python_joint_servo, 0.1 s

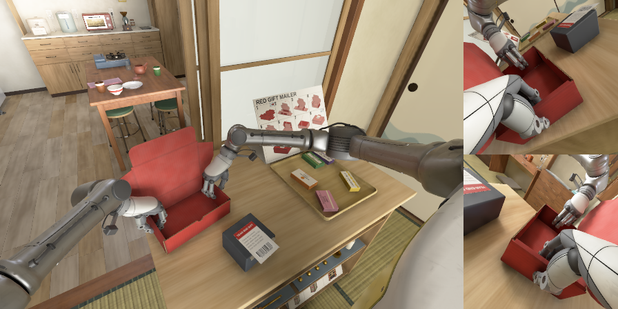R joints 57 33 -57 84 93 -64 -49, 644 -34 45, -1 4 -100, -13 99 4, 10, tips 17 42 132, 25 69 134, 7 69 134, -11 46 60. L joints 51 55 -59 96 98 -56 -48, 623 211 39, 0 0 -100, -8 100 0, 4, tips 17 -40 134, 26 -60 134, 7 -59 133, -11 -47 60. Torso joints 704. Base. Camera 130 242 667, 66 -44 -60, -54 -84 1
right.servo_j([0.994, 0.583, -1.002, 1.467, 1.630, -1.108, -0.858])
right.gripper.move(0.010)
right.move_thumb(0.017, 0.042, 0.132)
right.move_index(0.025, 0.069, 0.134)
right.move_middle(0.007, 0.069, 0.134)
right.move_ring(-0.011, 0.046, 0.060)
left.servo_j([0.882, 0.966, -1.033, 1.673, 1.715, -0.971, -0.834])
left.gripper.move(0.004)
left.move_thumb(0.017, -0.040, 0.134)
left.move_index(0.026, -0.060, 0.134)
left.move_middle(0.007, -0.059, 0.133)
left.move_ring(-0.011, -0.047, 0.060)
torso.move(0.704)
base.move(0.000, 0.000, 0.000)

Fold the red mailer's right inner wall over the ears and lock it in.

right.servo_j([0.945, 0.587, -0.933, 1.437, 1.717, -1.092, -0.967])
right.gripper.move(0.000)
right.move_thumb(0.018, 0.064, 0.122)
right.move_index(0.024, 0.058, 0.131)
right.move_middle(0.006, 0.059, 0.130)
left.servo_j([0.882, 0.964, -1.033, 1.670, 1.718, -0.972, -0.835])
left.gripper.move(0.001)
left.move_thumb(0.015, -0.068, 0.122)
left.move_index(0.023, -0.049, 0.130)
left.move_middle(0.006, -0.047, 0.126)
